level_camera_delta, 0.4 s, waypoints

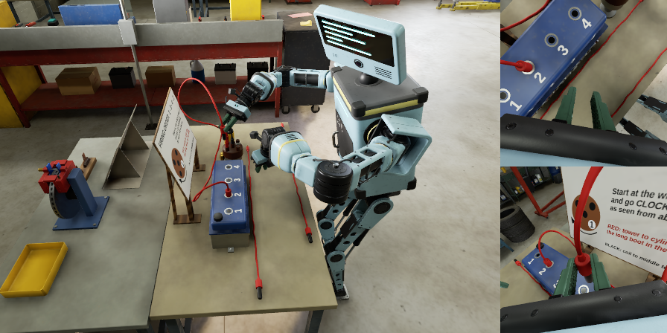R -124 745 1158, -60 48 -64, -73 0 68, 22. L 34 828 984, -20 93 31, 86 1 52, 25. Base. Camera 1083, -1 64 77, 100 1 0

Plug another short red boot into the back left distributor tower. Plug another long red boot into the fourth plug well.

R487573472496499505478 L503542405475513494500 B500500500
